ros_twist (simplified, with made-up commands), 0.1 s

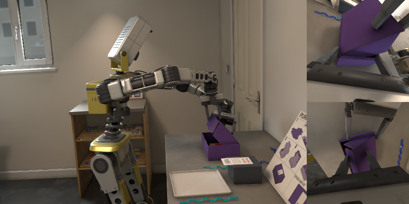R 512 75 168, 9 2 -100, 97 22 9, 49. L 545 123 87, -14 -87 -47, -97 3 22, 110. Base. Camera 614 -1615 565, -24 96 -18, 97 23 -6

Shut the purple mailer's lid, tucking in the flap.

right_twist: {linear: {x: -0.061, y: -0.018, z: -0.088}, angular: {x: 0.14, y: -0.74, z: -0.01}}
right_gripper: {position: 0.047}
left_twist: {linear: {x: 0.000, y: 0.000, z: 0.000}, angular: {x: 0.00, y: 0.00, z: 0.00}}
left_gripper: {position: 0.110}
cmd_vel: {linear: {x: 0.000, y: 0.000}, angular: {z: 0.00}}
